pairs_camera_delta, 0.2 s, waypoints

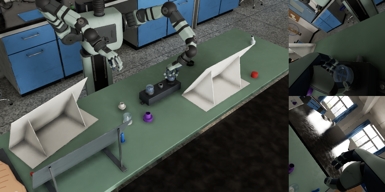R -136 -135 1434, 25 87 42, 72 12 -68, 29, tips 12 18 104, 20 60 105, 5 60 105, -8 34 56. L 163 -118 1758, -1 79 61, 100 -2 4, 36, tips 15 -16 105, 20 -65 105, 4 -63 105, -8 -36 47. Base. Camera 1097, 0 -78 -62

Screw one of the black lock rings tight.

R: position x=+0 y=-1 z=+0 rotation rx=+0.0 ry=+0.0 rz=-0.1 grip=-1 thumb thumb_x=+0 thumb_y=+0 thumb_z=+0 index index_x=+0 index_y=+0 index_z=+0 middle middle_x=+0 middle_y=+0 middle_z=+0 ring ring_x=+0 ring_y=+0 ring_z=+1 | L: position x=+0 y=-4 z=-1 rotation rx=+0.1 ry=+8.9 rz=+6.9 grip=-15 thumb thumb_x=+1 thumb_y=-34 thumb_z=-13 index index_x=-2 index_y=+20 index_z=-5 middle middle_x=+1 middle_y=+18 middle_z=-7 ring ring_x=+0 ring_y=+0 ring_z=+0 | base forward=+0 left=+0 turn_left=+0.0
